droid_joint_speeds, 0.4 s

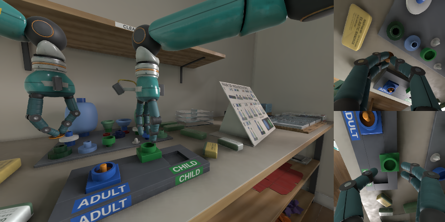R joints 129 17 -83 75 101 -85 42, 455 151 92, 0 0 -100, 73 68 0, 51, tips 0 -35 145, 12 34 146, -12 34 146. L joints 79 113 -51 127 -76 78 23, 385 382 104, 0 0 -100, 96 -27 0, 0, tips 0 9 145, 12 -8 146, -12 -8 147. Torso joints 360. Base. Camera 181 24 184, 96 26 -11, 26 -97 0

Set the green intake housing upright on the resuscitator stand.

[-0.11, -0.04, -0.06, 0.00, -0.09, 0.09, 0.01, 0.69, 0.000, 0.012, 0.000, 0.000, -0.011, 0.000, 0.000, -0.012, 0.000, 0.00, 0.00, 0.00, 0.00, 0.00, 0.00, 0.00, 1.00, 0.000, 0.000, 0.000, 0.000, 0.000, 0.000, 0.000, 0.000, 0.000, 0.000, 0.000, 0.000, 0.000]
